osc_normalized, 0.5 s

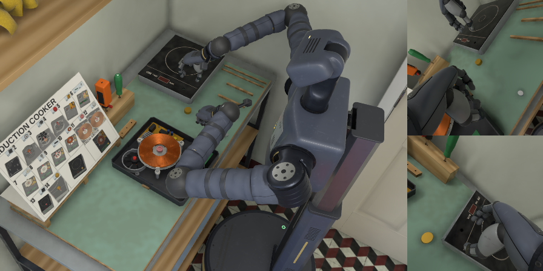R 493 -362 964, 0 0 -100, 98 -18 0, 49, tips 15 14 124, 24 79 125, 6 79 125, -10 41 65, -22 40 59. L 356 -161 930, -1 0 -100, -77 64 1, 12, tips 17 -27 106, 18 -65 108, 6 -43 74, -10 -41 66, -21 -39 60. Base. Camera 209 910 2253, 9 -61 -79, -96 -25 8

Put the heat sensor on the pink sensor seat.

[0.000, 0.000, 0.000, 0.000, 0.000, 0.000, -0.02, 0.000, 0.000, 0.000, 0.000, 0.000, 0.000, 0.000, 0.000, 0.000, 0.000, 0.000, 0.000, 0.000, 0.000, 0.000, -0.280, -0.238, -0.138, 0.001, -0.004, -0.187, 0.81, -0.001, -0.008, -0.003, 0.002, 0.002, 0.004, 0.000, 0.002, 0.001, 0.000, 0.002, -0.001, 0.001, -0.001, 0.000, 0.000, 0.000, 0.000]
